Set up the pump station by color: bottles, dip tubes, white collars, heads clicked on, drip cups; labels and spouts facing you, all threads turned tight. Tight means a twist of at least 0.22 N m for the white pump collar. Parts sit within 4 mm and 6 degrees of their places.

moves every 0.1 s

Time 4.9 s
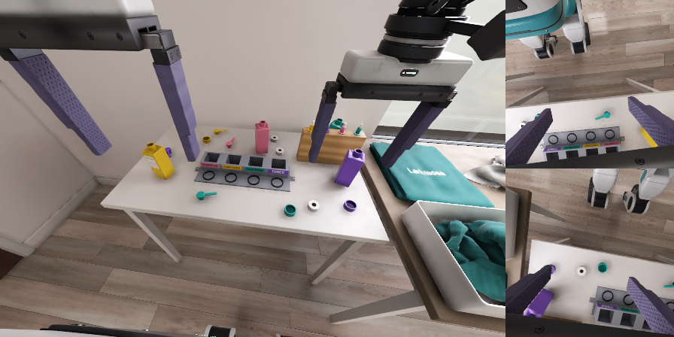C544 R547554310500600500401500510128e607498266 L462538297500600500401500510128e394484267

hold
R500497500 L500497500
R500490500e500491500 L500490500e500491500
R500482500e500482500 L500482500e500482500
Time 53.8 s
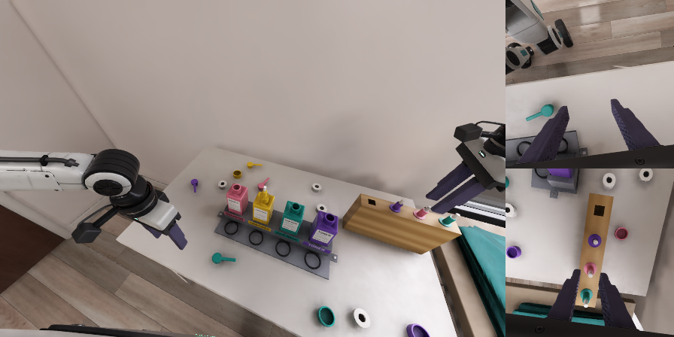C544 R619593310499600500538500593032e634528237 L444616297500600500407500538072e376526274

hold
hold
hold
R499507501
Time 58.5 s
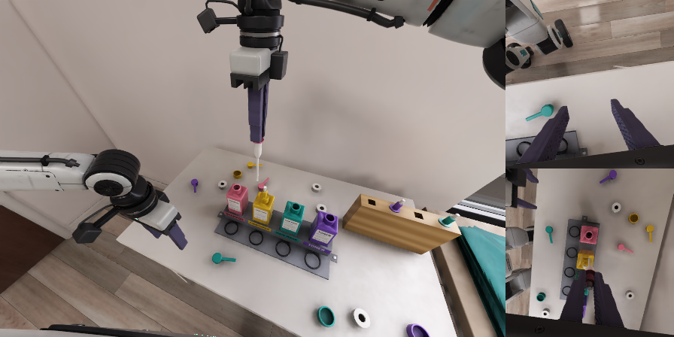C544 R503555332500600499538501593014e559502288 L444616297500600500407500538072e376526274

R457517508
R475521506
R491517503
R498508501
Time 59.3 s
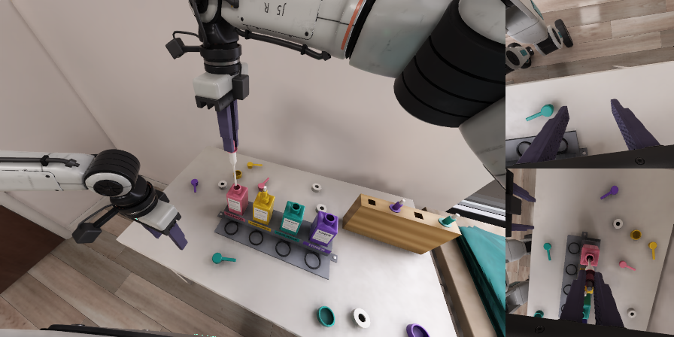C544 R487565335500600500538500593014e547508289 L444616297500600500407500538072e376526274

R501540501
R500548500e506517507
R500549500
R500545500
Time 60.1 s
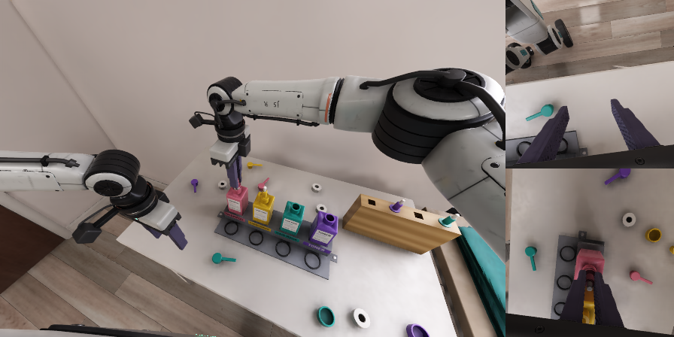C544 R487601335500600500538500593014e550523294 L444616297500600500407500538072e376526274

R500507500
hold
hold
R500500500500500500518
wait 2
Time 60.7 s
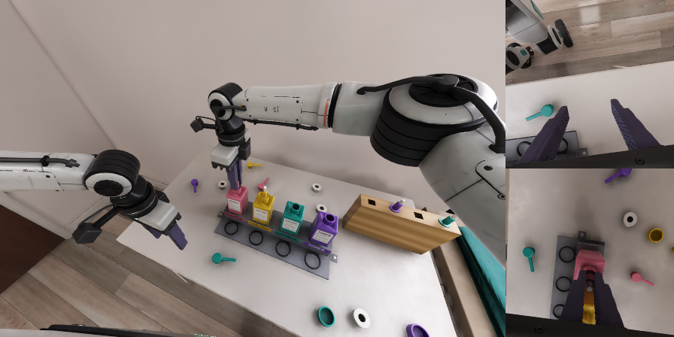C544 R487603335500600500538500593014e550524294 L444616297500600500407500538072e376526274

hold
hold
hold
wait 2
R500487500
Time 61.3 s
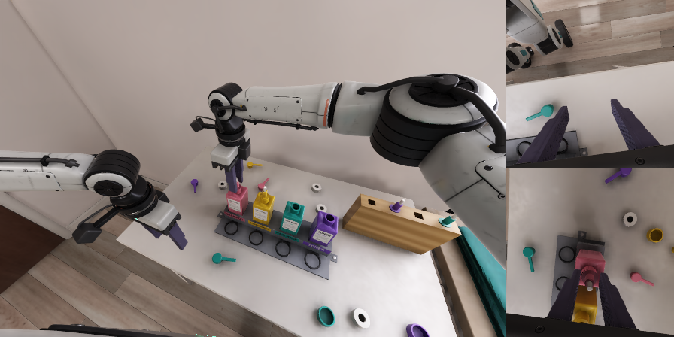C544 R487603335500600500538500593032e550524294 L444616297500600500407500538072e376526274

R501473500
R509465498
R521466496
R539477495
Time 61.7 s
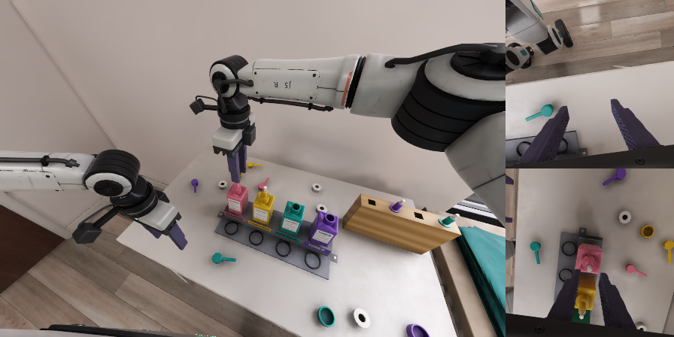C544 R492589334500600500538500593032e555516293 L444616297500600500407500538072e376526274

R553491492
R559499491
R561502490e556494487
R561503490
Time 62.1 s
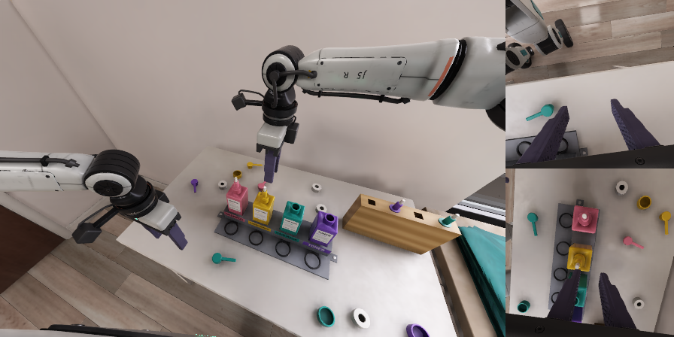C544 R517587330499600501538500593032e580512289 L444616297500600500407500538072e376526274

R561503490
R561503491
R560503491
R560503491
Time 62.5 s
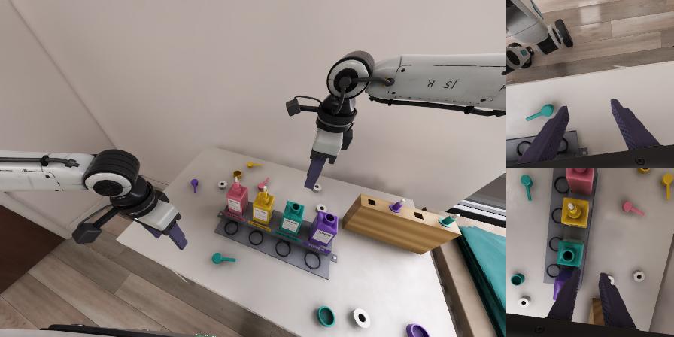C544 R544588326499600501538500593032e603514279 L444616297500600500407500538072e376526274

R560503490e538505470
R560503491e534503468
R560503491
R560503491
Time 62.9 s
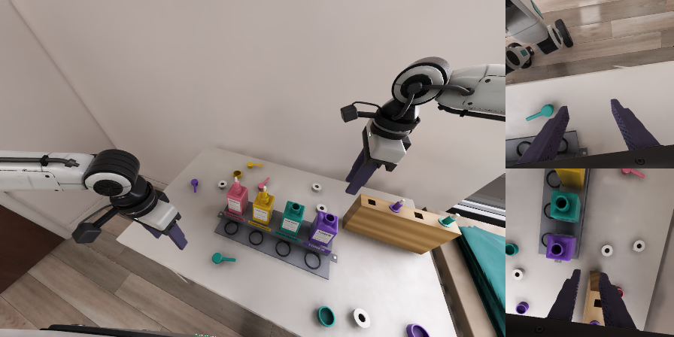C544 R571589322499600500538500593032e619516264 L444616297500600500407500538072e376526274

R560503490
R559503491
R557504491
R544506493
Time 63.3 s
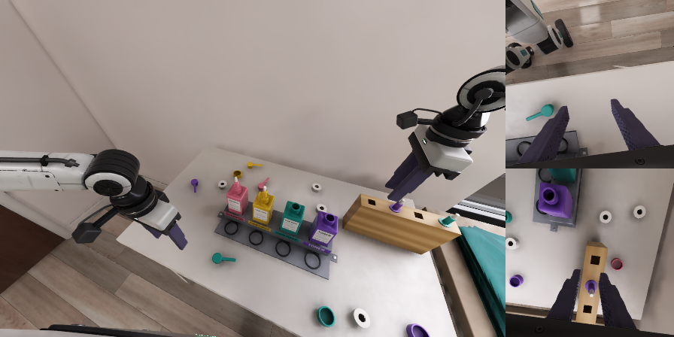C544 R597591317499600500538500593032e629522249 L444616297500600500407500538072e376526274

R528508495
R514505498
hold
hold
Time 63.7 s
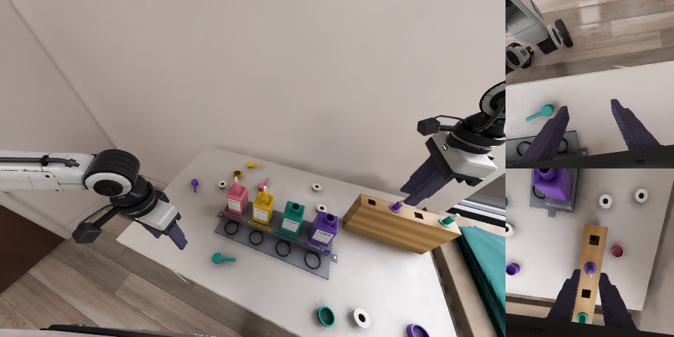C544 R605593316499600500538500593032e631524245 L444616297500600500407500538072e376526274

hold
hold
R499508501e499499502
R499516501e499499502
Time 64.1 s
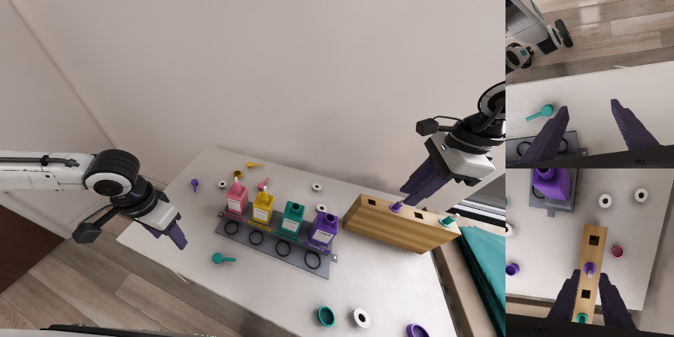C544 R605594316500600500538500593032e631524246 L444616297500600500407500538072e376526274

R500521501e500504502
R500524500
R500521500
R500515500
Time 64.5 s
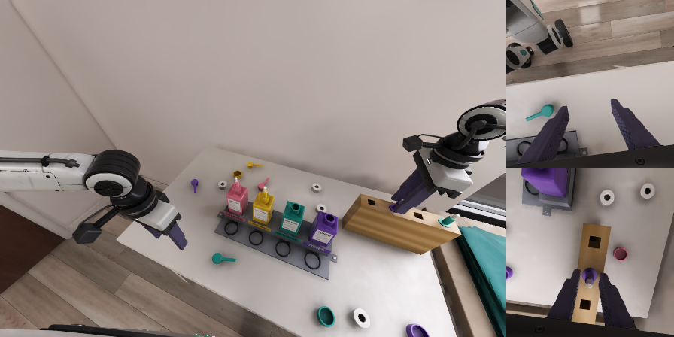C544 R604603316500600500538500592032e631526247 L444616297500600500407500538072e376526274

R500507500
hold
R500500500
hold
R500500500500499500479
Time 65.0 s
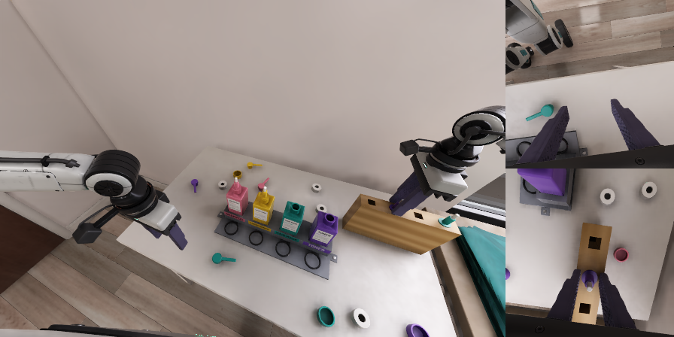C544 R604606316500600500538500593032e631527247 L444616297500600500407500538072e376526274

hold
hold
hold
hold
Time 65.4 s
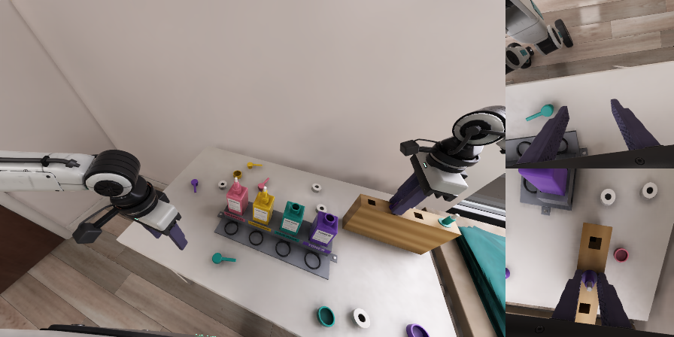C544 R604606316500600500537500593015e631527247 L444616297500600500407500538072e376526274

hold
R500498500
R500488500500500500496
R500476500
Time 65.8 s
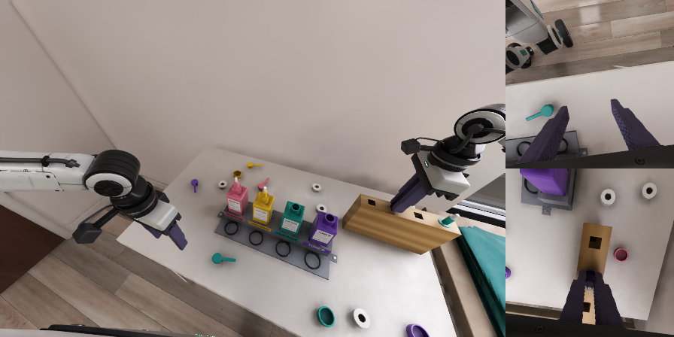C544 R604604316500600500537500593014e631526246 L444616297500600500407500538072e376526274

R500461500
R500449500
R500444500e496481500
R499445500
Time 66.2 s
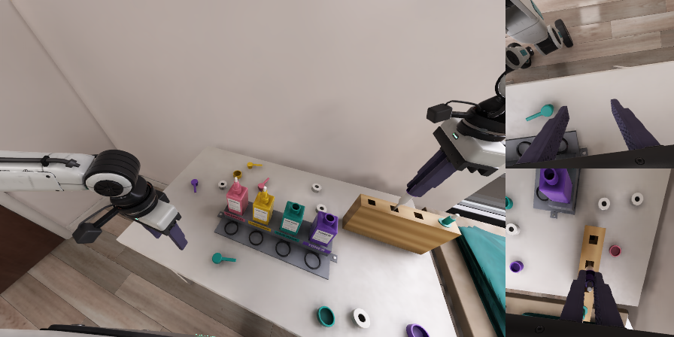C544 R605583316500600501537500593014e630520245 L444616297500600500407500538072e376526274

R499448500
R496454499
R480467497
R463480494
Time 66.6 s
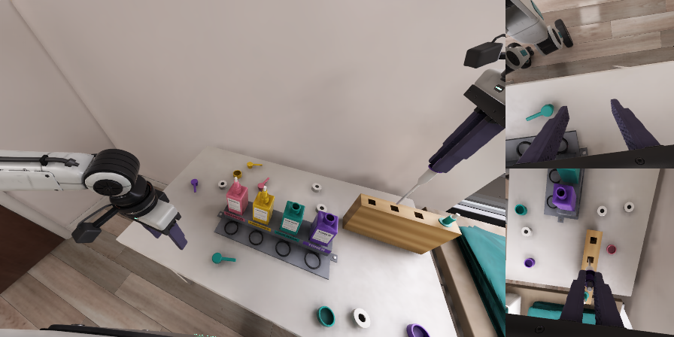C544 R600563316500600500537500593014e627513248 L444616297500600500407500538072e376526274

R451491492e491487510
R446498491e489486512
R444502490
R444502491500501501500
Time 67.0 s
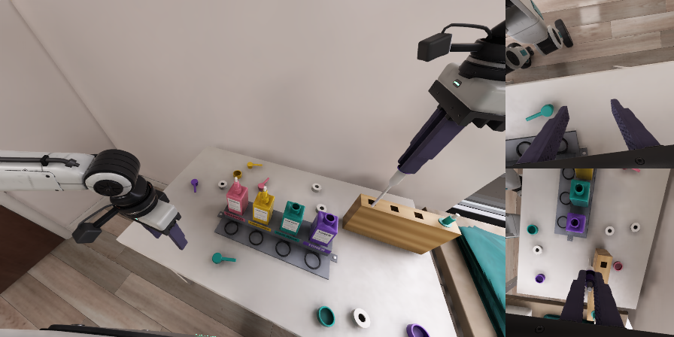C544 R577561312501600500537500593014e623508254 L444616297500600500407500538072e376526274

R445503491
R448504491e480487519
R461507493
R475508496
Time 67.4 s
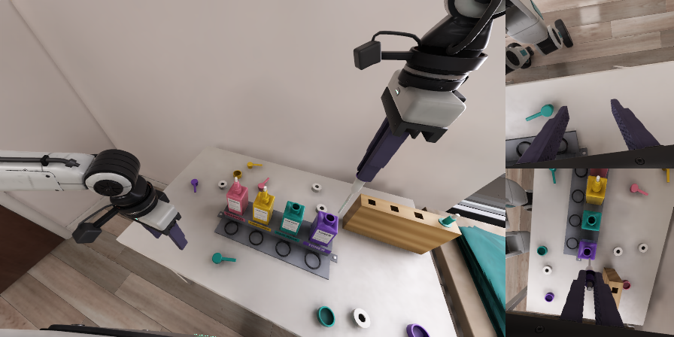C544 R557562308501600500538500593014e614503262 L444616297500600500407500538072e376526274

R489506498
hold
hold
R500500500
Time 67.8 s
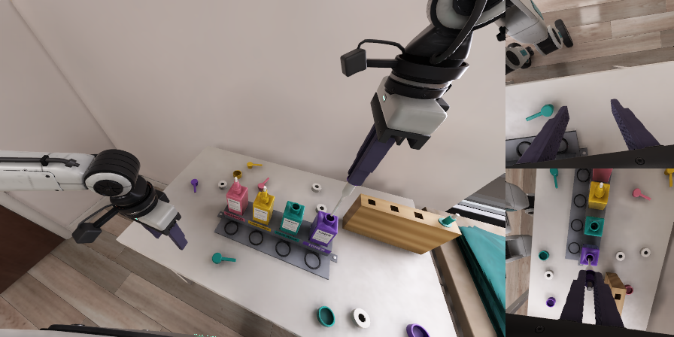C544 R553564307500600500538500592014e613503263 L444616297500600500407500538072e376526274

R500502500
R500513501
R501526501
R501539500
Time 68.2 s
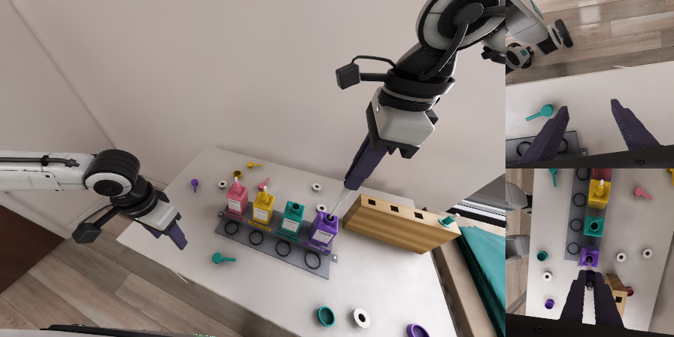C544 R553570308500600500538500593014e614505264 L444616297500600500407500538072e376526274

R500548500
R500549500e502518507
R500545500e501514506
R500539500
